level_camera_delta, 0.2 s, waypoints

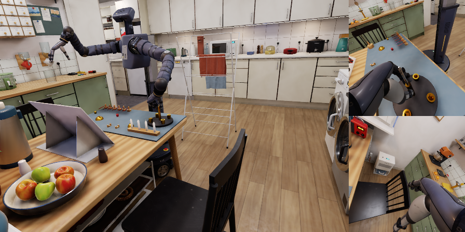R -873 84 1591, 0 100 0, -85 0 -53, 96, tips 15 -12 123, 21 106 124, 4 106 125, -13 107 122, -28 104 102. L -129 403 1243, 20 93 31, 84 0 -55, 19, tips 13 -29 124, 24 -62 126, 6 -63 126, -10 -42 57, -22 -42 51. Base. Camera 1270, -3 35 93, 100 7 0

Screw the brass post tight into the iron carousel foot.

R500500501500500500500 L501500500500442500504t501501500i500496500m500498500r500501503l501502506 B500500500
